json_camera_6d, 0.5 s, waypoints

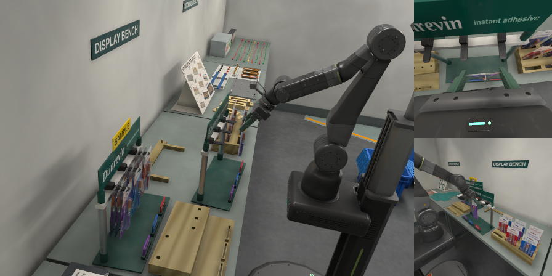R 154 -57 1450, -62 62 48, 23 -44 87, 75. Base. Camera 880, 10 -88 -47
{"arm": {"position": [0.154, -0.057, 1.450], "rotation": [-0.747, -0.652, -0.128, 0.235, -0.440, 0.867], "gripper": 0.075}, "base": [0.000, 0.000, 0.000]}

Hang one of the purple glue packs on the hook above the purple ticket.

{"arm": {"position": [0.113, 0.015, 1.337], "rotation": [-0.747, -0.656, -0.105, 0.257, -0.431, 0.865], "gripper": 0.074}, "base": [0.000, 0.000, 0.000]}
